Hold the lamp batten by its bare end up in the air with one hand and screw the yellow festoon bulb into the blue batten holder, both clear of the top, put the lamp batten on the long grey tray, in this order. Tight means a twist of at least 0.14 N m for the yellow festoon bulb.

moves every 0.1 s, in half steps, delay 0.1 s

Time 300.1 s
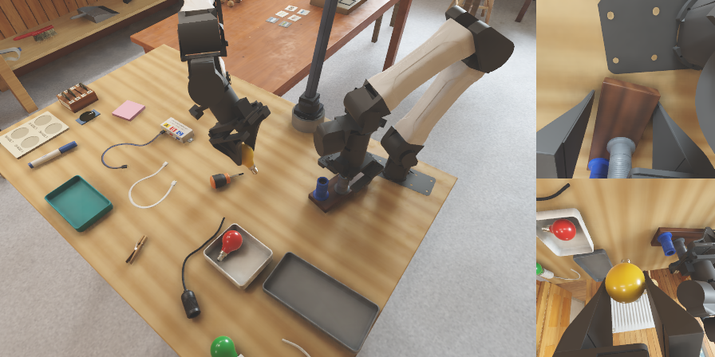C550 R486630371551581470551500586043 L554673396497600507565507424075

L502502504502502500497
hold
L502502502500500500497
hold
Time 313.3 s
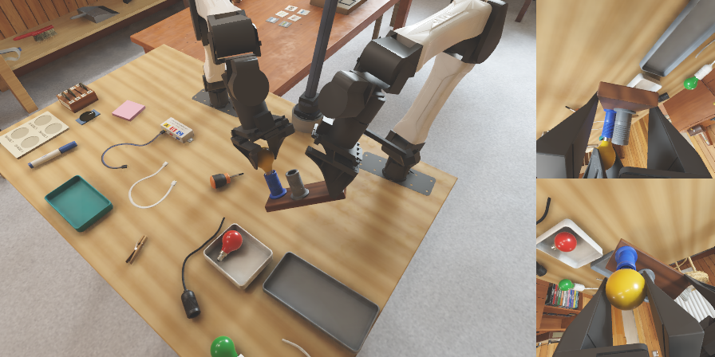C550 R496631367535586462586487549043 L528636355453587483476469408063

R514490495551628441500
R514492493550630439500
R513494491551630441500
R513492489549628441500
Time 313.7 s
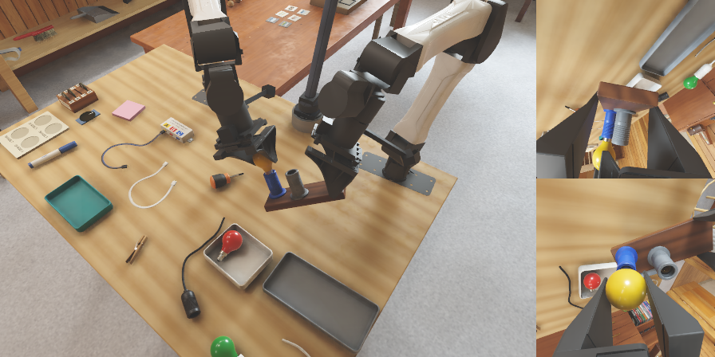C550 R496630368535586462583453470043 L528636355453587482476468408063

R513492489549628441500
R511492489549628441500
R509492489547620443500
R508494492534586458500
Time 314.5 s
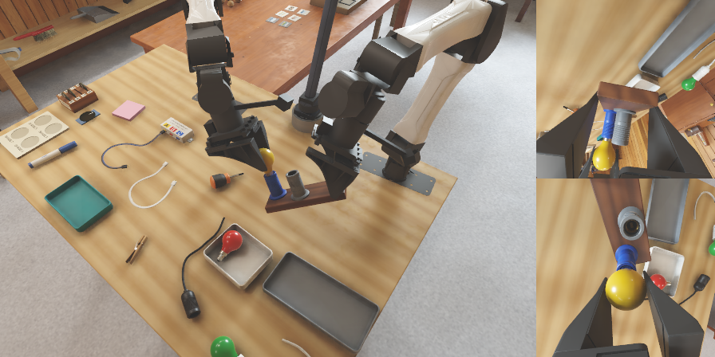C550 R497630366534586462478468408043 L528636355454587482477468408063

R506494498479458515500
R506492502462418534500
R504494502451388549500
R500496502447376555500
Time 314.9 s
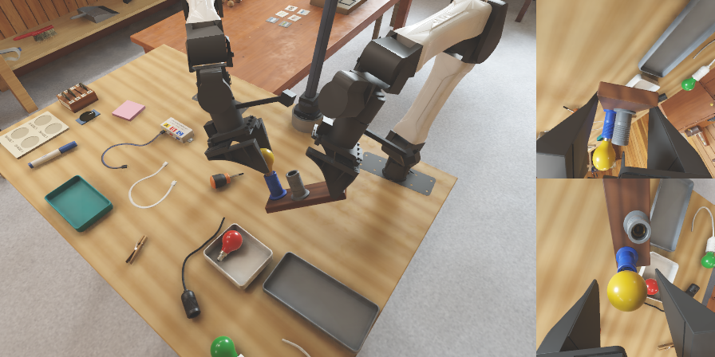C550 R498629366535585461499459409071 L528636355454587482477468408063

R494500502447372557500
R492502504447372559500
R494502504447374559500
R494502504447374559500
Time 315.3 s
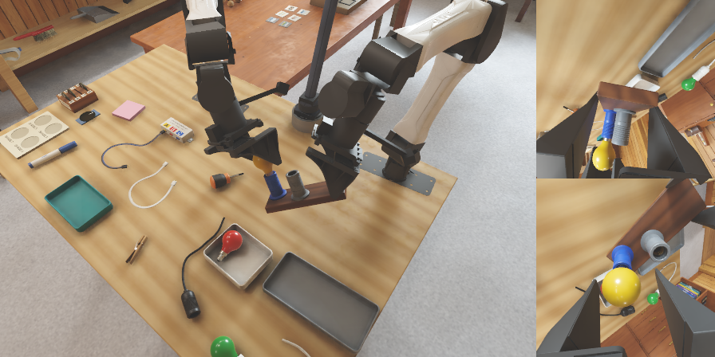C550 R497628367536585460571448453071 L528636355454587482477468408063

R494502500447372559500
R494502500447372559500
R494502498447374559500
R496502496447374559500
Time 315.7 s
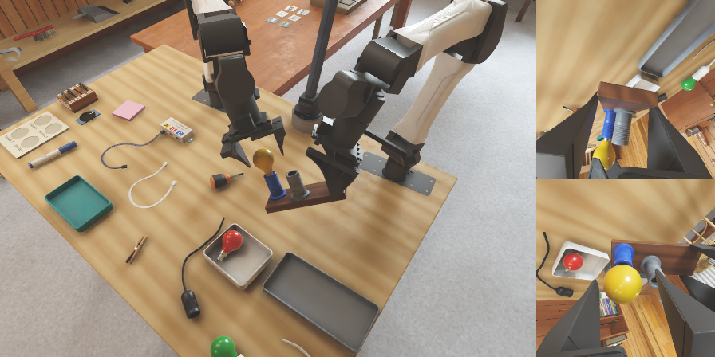C550 R496628368536584460592476531071 L528636355454587482477468408063

R498498496447374559500
R498494498446374559500
R500492498444372560500
R500492498445374557500
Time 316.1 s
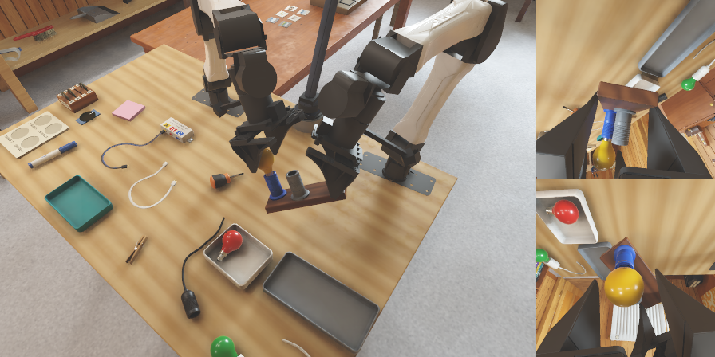C550 R495629367535585461545521587071 L528636355454587482477468408063

R502492496445374557500
R502494496449380555500
R502498500464416540500
R504498502479454523500
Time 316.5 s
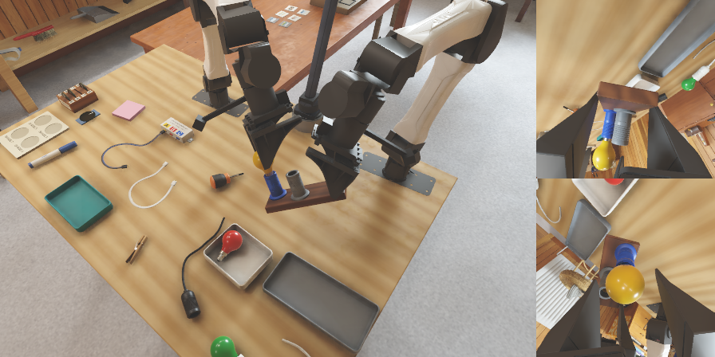C550 R495628366536585461467551579071 L528636355454587482477468408063

hold
hold
R500496500500504498469
R500496500506514492500
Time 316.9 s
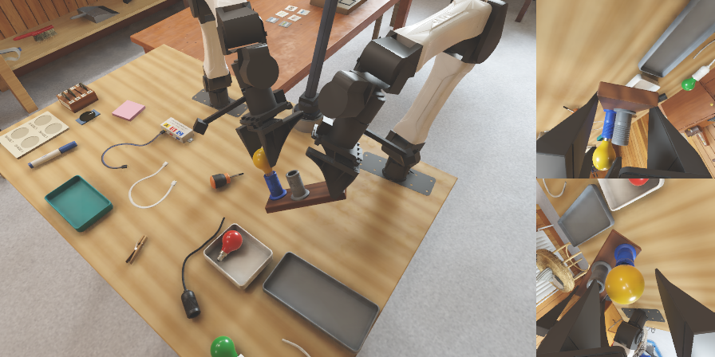C550 R496629366535585461447553566071 L528636355454587482477468408063

R500496500519548477500
R504496500534584460500
R500498500545612449500
R502498502551624443500
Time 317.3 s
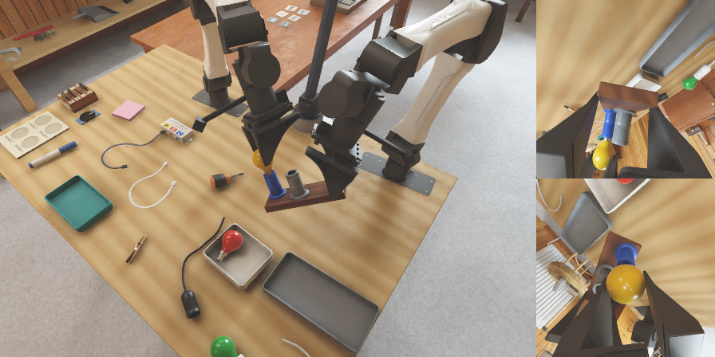C550 R495629366536585461470550581044 L528636355453587482477469408063

R506498504551624441496
R508496504551624441500
R510496503551624441500
R510494501550624439500
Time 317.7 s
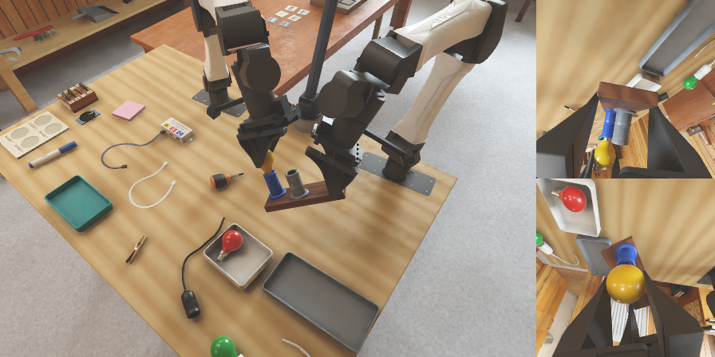C550 R495629367534585460548520585044 L528636355453587482476468408063

R512494501550624439500
R514494501550624439500
R514492499550624439500
R514494497550626439500
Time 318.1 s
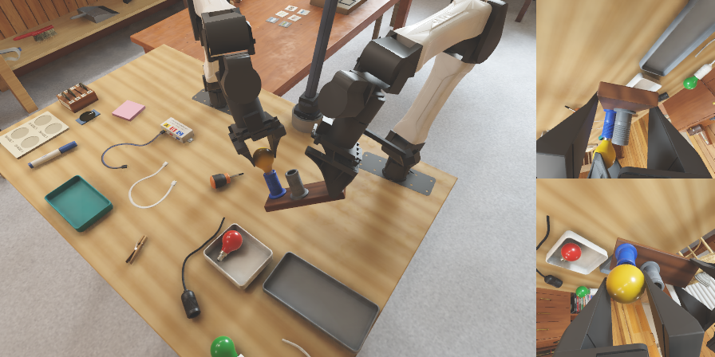C550 R495629368534585461593477530044 L528636355453586482476468408063

R514494495550626439500
R514494493548626439500
R511494491549624441500
R511494491549624441500
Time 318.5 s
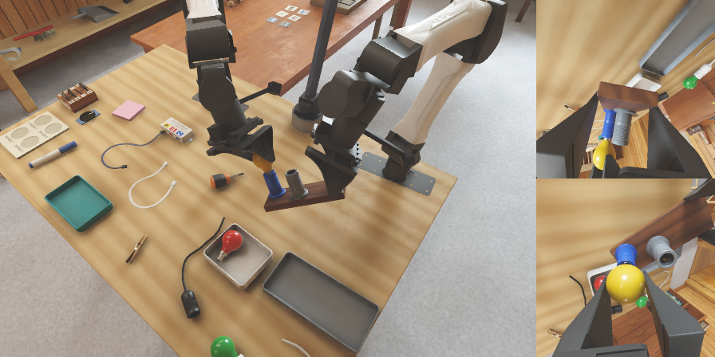C550 R496628368534586461572449452044 L528636355453586482476468408063

R511494491549624441500
R510494493547620441500
R508494494532584458500
R506494496517544475500
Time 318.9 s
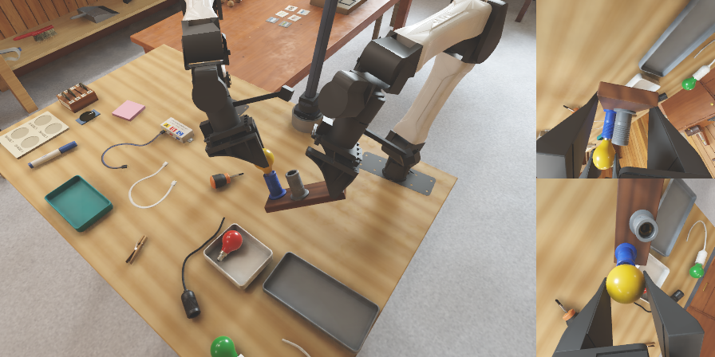C550 R496628367534586461501459409044 L528636355453587482477468408063

R506494496503516490500
hold
hold
R506496498479458517528
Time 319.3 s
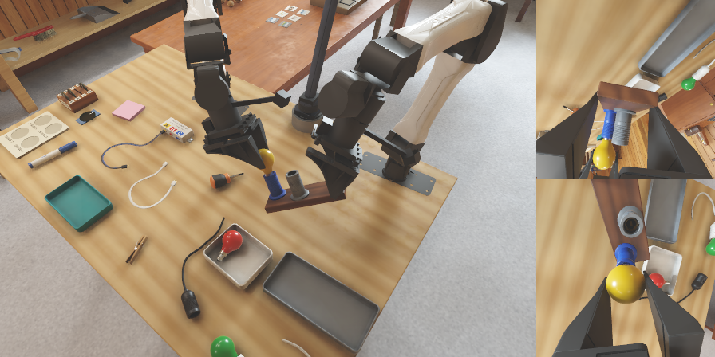C550 R496628367535586461479467408044 L528636355453587482477468408063

R506496500462416536500
R508496498449384551500
R506500500447374557500
R500504500447374559500
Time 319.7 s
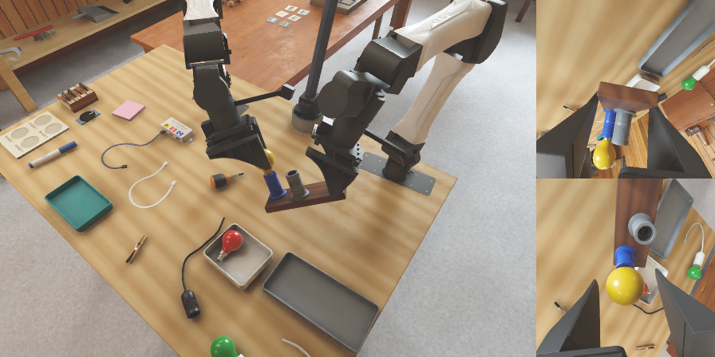C550 R497628367535585460520452415072 L528636355453587482477468408063

R498506502449374559500
R498506500448372561500
R496506498448372561500
R496506498448372561500
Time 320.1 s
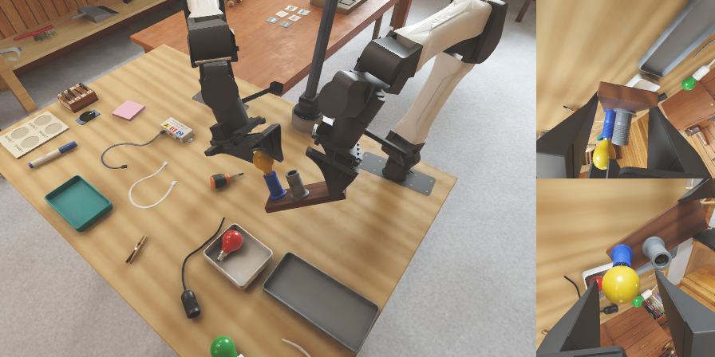C550 R497628367535584460583452472072 L528636355453587482477468408063

R496504498448372561500
R498502498447374559500
R498502496447374559500
R498498496447374559500
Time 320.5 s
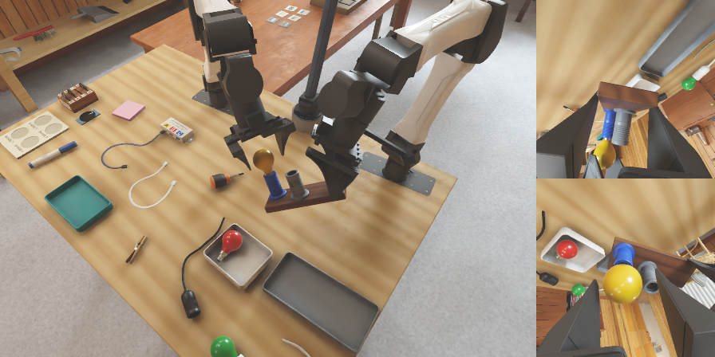C550 R496629367535585460585488551072 L528636355453587482477468408063

R498496496446374559500
R500492496446372559500
R500492496446372559500
R502494496446374559500
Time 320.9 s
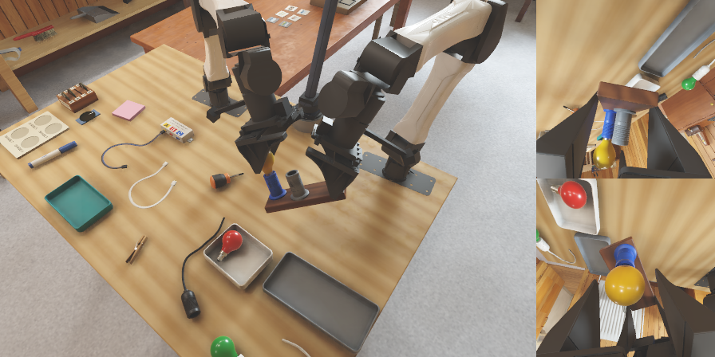C550 R496629366535585461524532591072 L528636355453587482477468408063

R502496498449380557500
R502496500464414540500
R504496502
hold
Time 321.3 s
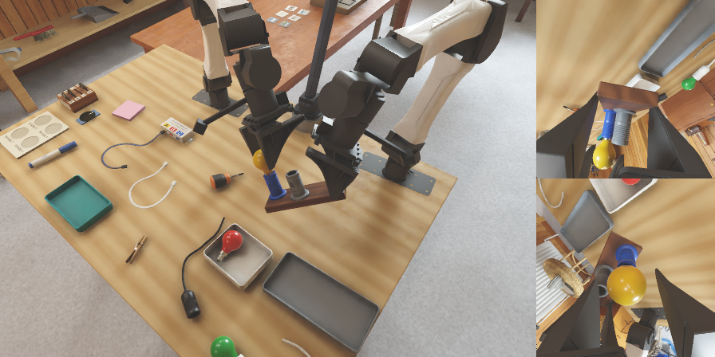C550 R496629365535585461452552570072 L528636355453587482477468408063

hold
R498498502500504498468
R500498502504514494500
R498498502519548477500
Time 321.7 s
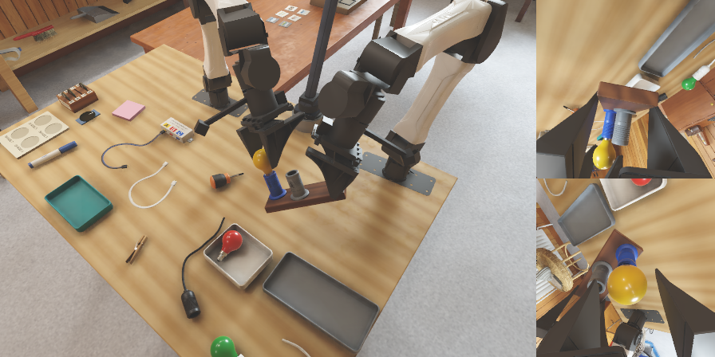C550 R496629366535585461446553566070 L528636355453587482477468408063

R498498502534586460500
R498498502545612447500
R502498504549622443500
R506498506551624441500
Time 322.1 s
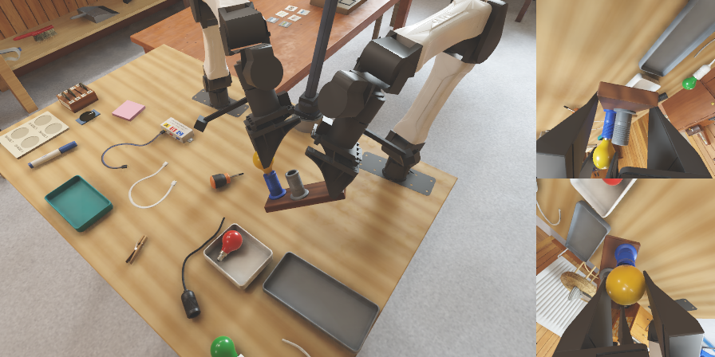C550 R495629366535585461487546588044 L528636355453587482477468408063

R506498504551626441500
R508496504551624441500
R510496503551624441500
R510496501550624439500
